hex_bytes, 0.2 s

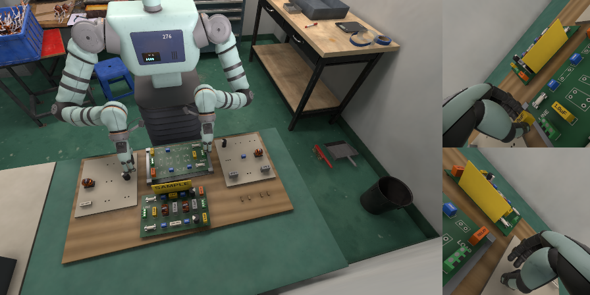R -310 677 406, 0 100 -2, 18 -2 -98, 19, tips 13 23 105, 20 55 105, 5 54 105. L -28 658 487, 1 100 1, -19 0 98, 8, tips 13 -29 104, 20 -50 105, 6 -49 105. Base. Camera 757, 4 80 60, 100 -5 0

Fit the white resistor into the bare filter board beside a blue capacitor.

5B796C80B80B7FD7D3C3A800800800800800800800800800A897037FE80C7FD819FFF800800800800800800800800800800800800
